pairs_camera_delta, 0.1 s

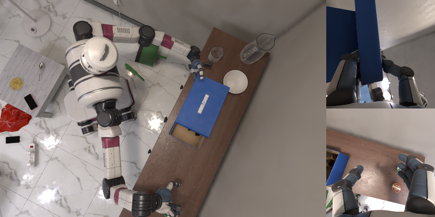R 60 404 822, 58 28 77, -14 96 -24, 84, tips 0 -52 145, 23 50 147, 0 50 147, -23 51 146. L 223 -167 1047, 12 83 -55, -5 -55 -83, 24, tips 0 0 134, 23 -20 146, 0 -41 147, -23 -19 146. Camera 1964, 0 -11 -99

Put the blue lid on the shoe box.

R: position x=+0 y=+0 z=+0 grip=+1 thumb thumb_x=+0 thumb_y=+0 thumb_z=+0 index index_x=+0 index_y=+0 index_z=+0 middle middle_x=+0 middle_y=+0 middle_z=+0 ring ring_x=+0 ring_y=+0 ring_z=+0 | L: position x=+3 y=+1 z=+1 rotation rx=+0.7 ry=-1.3 rz=+0.2 grip=-14 thumb thumb_x=+0 thumb_y=-11 thumb_z=-8 index index_x=+0 index_y=+8 index_z=-2 middle middle_x=+0 middle_y=+0 middle_z=+0 ring ring_x=+0 ring_y=+8 ring_z=-2
